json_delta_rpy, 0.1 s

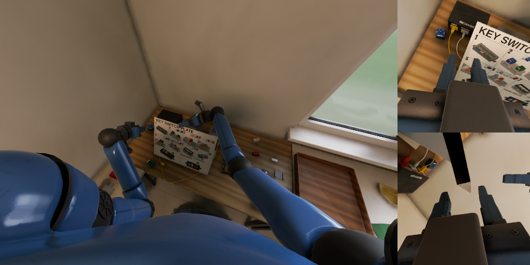R 598 187 280, -8 89 -46, -84 19 50, 50. L 500 399 319, 74 0 -67, 0 -100 0, 29. Base. Camera 103 12 899, 58 9 -81, 15 -99 0

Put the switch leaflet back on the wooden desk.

{"right": {"position": {"x": 3.5, "y": -7.6, "z": 9.6}}}
